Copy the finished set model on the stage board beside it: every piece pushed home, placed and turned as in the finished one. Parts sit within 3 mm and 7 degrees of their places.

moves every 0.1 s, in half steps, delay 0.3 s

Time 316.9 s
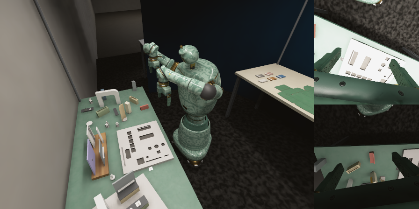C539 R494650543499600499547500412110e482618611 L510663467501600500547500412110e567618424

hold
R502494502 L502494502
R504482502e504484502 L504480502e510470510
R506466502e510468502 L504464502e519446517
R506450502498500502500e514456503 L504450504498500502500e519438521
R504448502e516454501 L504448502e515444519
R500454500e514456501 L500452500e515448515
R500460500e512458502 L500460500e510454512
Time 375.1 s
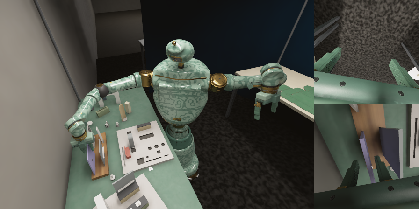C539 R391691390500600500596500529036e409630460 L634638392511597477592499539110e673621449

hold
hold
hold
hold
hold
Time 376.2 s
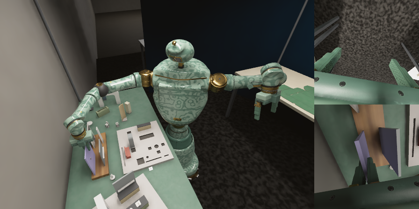C539 R392684390500600500596500529005e409627461 L634638392511597477592499539110e673621449

R534378511
R540382510500500500500e510438508
R549406514
R557432516
R565474520
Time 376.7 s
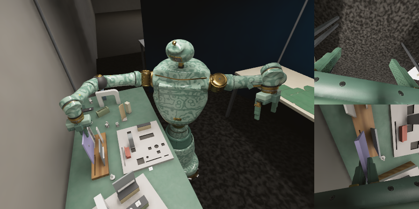C539 R400651393500600499596501529005e410613463 L634638392511597477592499539110e673621449

R571510521
R575548523
R581576525
R583594527
R579598525
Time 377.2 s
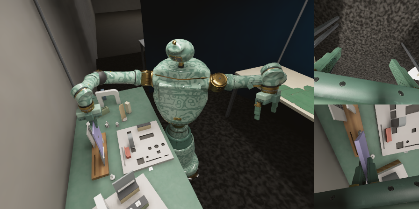C539 R416650397499600499596501529005e408612467 L634638392511597477592499539110e673621449

R567598521
R551592516
R530578511
R512558506
R502538502
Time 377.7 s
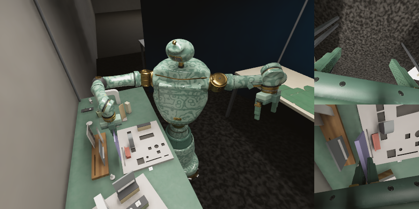C539 R435676402499600499596501529005e406624469 L634638393511597477592499539110e673621449

R500522500
R500510500e500496498
hold
hold
hold
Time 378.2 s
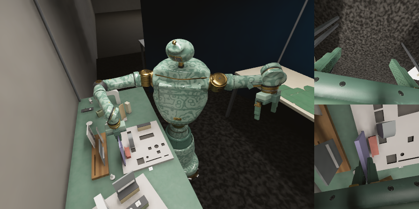C539 R436685403500600499596500529005e405628468 L634638393511597477592499539110e673621449

hold
hold
R498502500
R494504500
R494506500
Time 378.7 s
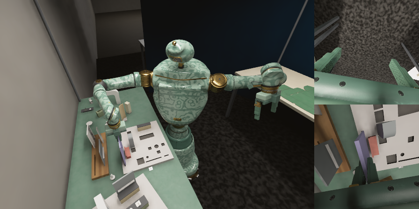C539 R436685403500600499596500529005e405627468 L634638393511597477592499540110e673621449

R496508500
R498508500
R500508500
R500512500
R500514500
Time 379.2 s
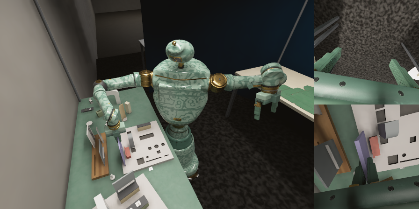C539 R435687403500600499596500529005e405628469 L634638392511597477592499539110e673621449

R500512502
R500508502
R500504502
hold
hold
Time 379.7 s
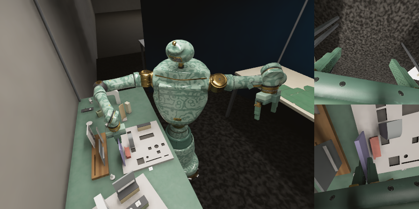C539 R435690403500600499596501529005e405630468 L634638392511597477592499539110e673621449

R500506502500500500510
R500506502500500500506
hold
hold
hold
hold
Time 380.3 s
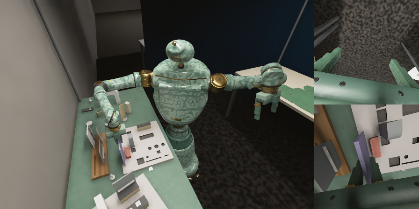C539 R435691403499600500596501529011e405630468 L634638392511597477592499539110e673621449

R500498500
hold
hold
R500498500
hold
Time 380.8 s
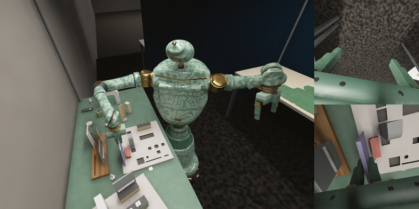C539 R435691403499600500596501529011e405630468 L634638392511597477592499539110e673621449

hold
hold
hold
hold
hold
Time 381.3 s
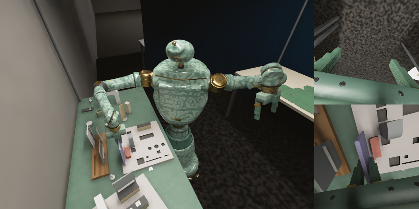C539 R435691403499600500596501529011e405630468 L634638392511597477592499539110e673621449

hold
hold
hold
hold
hold
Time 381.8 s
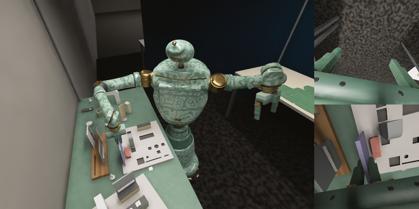C539 R435691403499600499596501529011e405630468 L634638392511597477592499539110e673621449

hold
hold
hold
hold
hold
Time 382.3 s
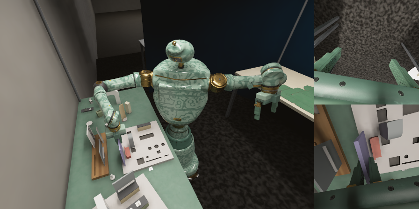C539 R435691403499600499596501529011e405630468 L634638392511597477592499539110e673621449

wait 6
R500472500500500500511
R500446500
R500438500
R500448502
R500462500
R500476500
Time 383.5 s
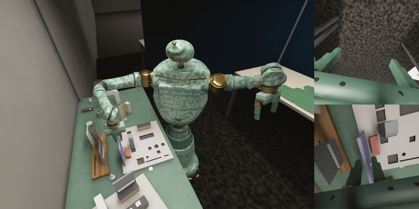C539 R435682403500600499596501529022e405627469 L634638393511597477592499539110e673621449

R500488500
hold
hold
hold
hold
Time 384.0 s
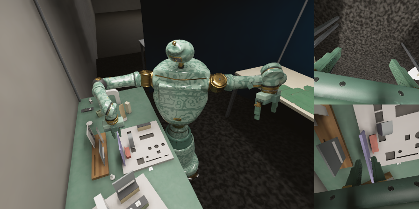C539 R435677403500600500596501529022e406624469 L634638392511597477592499539110e673621449

hold
R500502502
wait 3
R498484490500484500511
R495470476500466500500
R493476466500446500500
R491488462500432500500
R489496464498424500500
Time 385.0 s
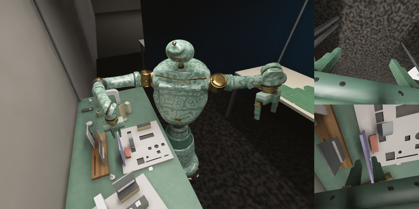C539 R435675401500600500593501536033e406623467 L634638393511597477592499539110e673621449

R491500468498420500500
R493504470500420500500
R493506472500420502500
R493510472498420502500e511490482
R493512474498420500500e511490482
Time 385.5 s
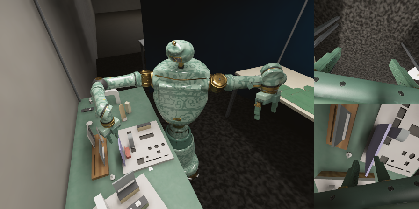C539 R432673391500600500544500590033e410620460 L634638393511597477592499539110e673621449

R493514474500418500500
R493516476500420500500
R491520474500420500500
R493522474498420500500
R493524474498420500500
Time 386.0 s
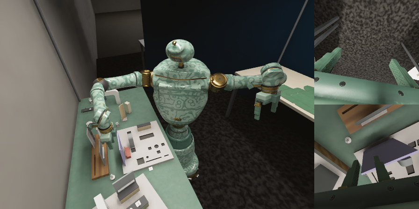C539 R430676385499600500479500598033e413618454 L634638393511597477592499539110e673621449

R493526474500420500500
R493532474500420500500
R491536472498420500500
R491540470498420500500
R491548468498420500500
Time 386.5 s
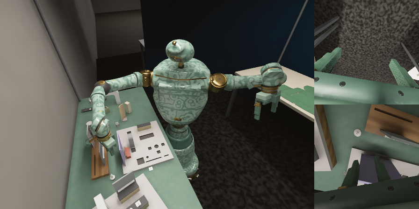C539 R428684377500600500414500551033e417621448 L634638392511597477592499539110e673621449

R491562464500424500500
R491574464500434500500
R493572472498454500500
R495560482498476500500
R498542492498488500500
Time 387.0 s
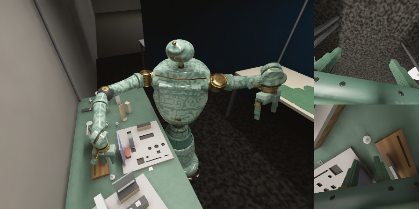C539 R425697369500600500401500489033e424629438 L634638393511597477592499539110e673621449

R500526496
R500512500
hold
R498498500
hold
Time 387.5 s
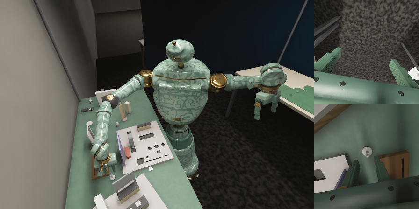C539 R425709365500600500404500471033e428635435 L634638392511597477592499539110e673621449

hold
R500522500
R498544500
R500550500
R500542500
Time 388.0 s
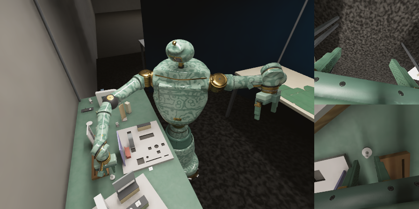C539 R424709365500600499404499472033e428636435 L634638392511597477592499539110e673621449

R500532502
R500518502
hold
R500500500
hold
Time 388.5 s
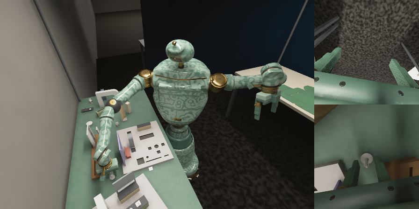C539 R424721365500600500404500472033e431643433 L634638392511597477592499539110e673621449

R500500500500498500467
hold
hold
hold
hold
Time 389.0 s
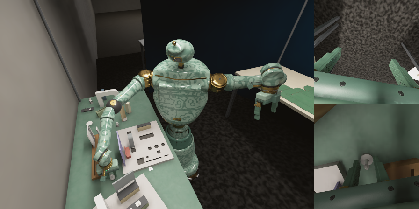C539 R424721365500600499404500471010e431643433 L634638392511597477592499539110e673621449

hold
R500482502
R500462502
R500436500
R502414500500500500500
R504392504
R510380510
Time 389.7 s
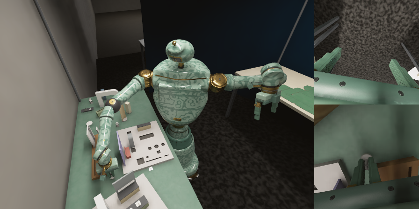C539 R424716365500600499404499471010e429638434 L634638392511597477592499539110e673621449

R525378519
R541382532
R556390542
R566402550
R572432555
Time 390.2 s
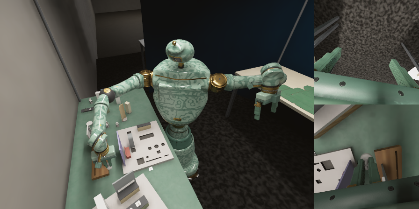C539 R428687367499600498404499471010e423620441 L634638392511597477592499539110e673621449

R576468559
R585510565
R593540569
R593562571
R591572569e500526492
